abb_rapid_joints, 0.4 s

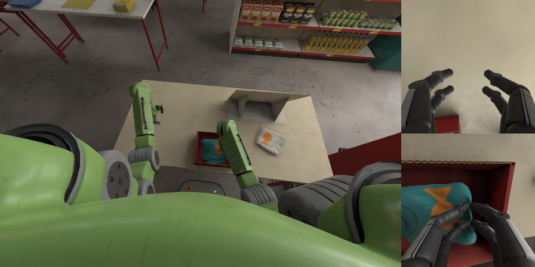R joints -21 -32 59 64 132 115 -109, 385 -124 52, 0 -18 -98, 2 -98 18, 0, tips 20 -5 147, 18 11 147, -18 11 146, -18 -4 147. L joints 18 -8 50 64 45 -124 -157, 507 325 135, 10 0 -99, 99 -4 10, 57, tips 18 37 146, 18 -36 147, -18 -36 147, -18 37 147. Torso joints 822. Base. Camera 93 8 847, 42 5 -91, 11 -99 0
T_ROB_R: MoveAbsJ [-21.3,-32.0,59.0,63.6,132.0,115.4,-108.7], vmax, fine, tool0;
T_ROB_R: g_MoveTo 0.0;
T_ROB_R: Set_thumb [20.0,-4.5,147.0];
T_ROB_R: Set_index [18.4,10.6,147.4];
T_ROB_R: Set_middle [-18.4,11.1,145.8];
T_ROB_R: Set_ring [-18.4,-3.8,147.0];
T_ROB_L: MoveAbsJ [17.6,-8.0,49.5,63.7,44.8,-123.7,-156.7], vmax, fine, tool0;
T_ROB_L: g_MoveTo 57.3;
T_ROB_L: Set_thumb [18.2,37.0,146.4];
T_ROB_L: Set_index [18.4,-36.4,146.8];
T_ROB_L: Set_middle [-18.4,-36.5,146.8];
T_ROB_L: Set_ring [-18.4,36.9,146.8];
Set_torso [822.3];
Set_base [0.0,0.0,0.0];

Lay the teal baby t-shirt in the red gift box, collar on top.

T_ROB_R: MoveAbsJ [-22.8,-29.9,56.8,61.2,129.6,113.8,-106.1], vmax, fine, tool0;
T_ROB_R: Set_thumb [18.6,14.2,136.6];
T_ROB_R: Set_index [18.4,-16.7,133.0];
T_ROB_R: Set_middle [-18.4,-12.9,134.3];
T_ROB_R: Set_ring [-18.4,20.8,131.7];
T_ROB_L: g_MoveTo 57.5;
T_ROB_L: Set_thumb [18.2,36.8,146.7];
T_ROB_L: Set_index [18.4,-36.6,146.9];
T_ROB_L: Set_middle [-18.4,-36.8,146.8];
T_ROB_L: Set_ring [-18.4,36.8,147.0];
Set_base [0.2,0.2,0.0];
